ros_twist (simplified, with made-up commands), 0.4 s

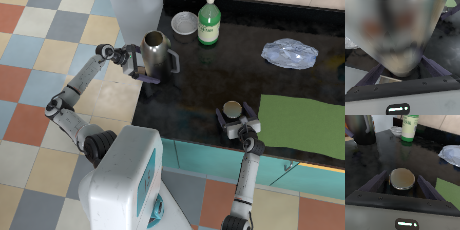R 575 215 28, 29 80 -53, 94 -34 0, 112. L 404 568 53, 64 -30 -71, -43 -90 0, 128. Camera 128 -137 1279, 16 35 -92, 83 -55 -6

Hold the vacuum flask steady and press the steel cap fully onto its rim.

right_twist: {linear: {x: 0.000, y: 0.000, z: 0.000}, angular: {x: 0.00, y: 0.00, z: 0.00}}
right_gripper: {position: 0.072}
left_twist: {linear: {x: 0.001, y: 0.000, z: 0.000}, angular: {x: 0.00, y: 0.00, z: 0.00}}
left_gripper: {position: 0.081}
